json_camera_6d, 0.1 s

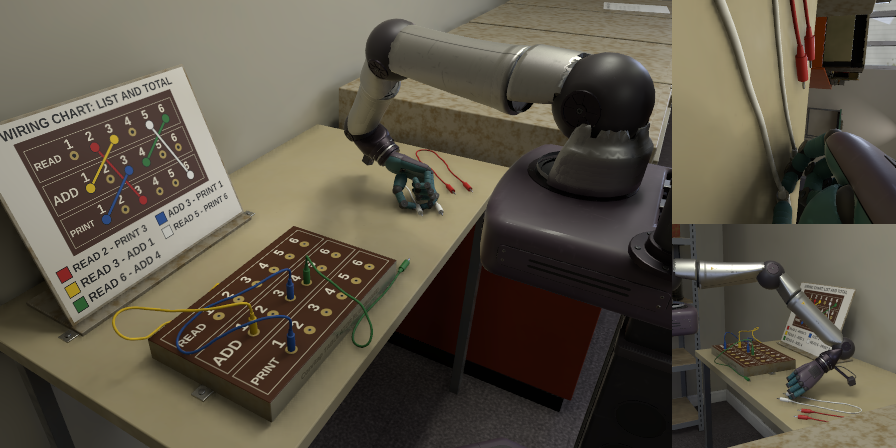R 185 -28 1210, 8 96 -28, 99 -6 9, 0, tips 18 36 105, 20 58 107, 7 43 72, -10 40 64, -21 39 58. Base. Camera 612, 0 -85 -52
{"arm": {"position": [0.185, -0.028, 1.210], "rotation": [-0.069, 0.286, 0.956, 0.994, -0.059, 0.089], "gripper": 0.000, "thumb": [0.018, 0.036, 0.105], "index": [0.020, 0.058, 0.107], "middle": [0.007, 0.043, 0.072], "ring": [-0.010, 0.040, 0.064], "little": [-0.021, 0.039, 0.058]}, "base": [0.000, 0.000, 0.000]}

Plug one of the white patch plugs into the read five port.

{"arm": {"position": [0.184, -0.049, 1.196], "rotation": [-0.071, 0.289, 0.955, 0.994, -0.058, 0.092], "gripper": 0.001, "thumb": [0.019, 0.047, 0.100], "index": [0.021, 0.048, 0.101], "middle": [0.007, 0.043, 0.069], "ring": [-0.010, 0.040, 0.061], "little": [-0.021, 0.040, 0.056]}, "base": [0.000, 0.000, 0.000]}
